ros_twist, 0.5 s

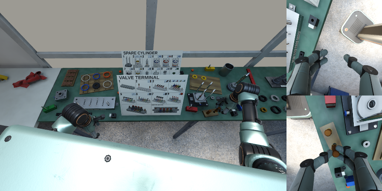R 512 -436 80, 2 0 -100, 100 0 2, 7, tips 0 -12 144, 12 12 146, -12 12 146. L 241 300 129, 1 1 -100, -85 -53 -2, 41, tips 0 33 146, 12 -25 147, -12 -25 147. Base. Camera 119 11 788, 50 8 -86, 17 -99 0

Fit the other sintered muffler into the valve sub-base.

right_twist: {linear: {x: 0.000, y: 0.002, z: 0.001}, angular: {x: 0.00, y: 0.00, z: 0.00}}
right_gripper: {position: 0.000}
right_thumb: {thumb_x: 0.000, thumb_y: 0.000, thumb_z: 0.000}
right_index: {index_x: 0.000, index_y: 0.000, index_z: 0.000}
right_middle: {middle_x: 0.000, middle_y: 0.000, middle_z: 0.000}
left_twist: {linear: {x: 0.000, y: 0.002, z: 0.000}, angular: {x: 0.00, y: 0.00, z: 0.00}}
left_gripper: {position: 0.017}
left_thumb: {thumb_x: 0.000, thumb_y: -0.018, thumb_z: -0.004}
left_index: {index_x: 0.000, index_y: 0.009, index_z: -0.004}
left_middle: {middle_x: 0.000, middle_y: 0.009, middle_z: -0.004}
cmd_vel: {linear: {x: 0.000, y: -0.006}, angular: {z: -0.050}}
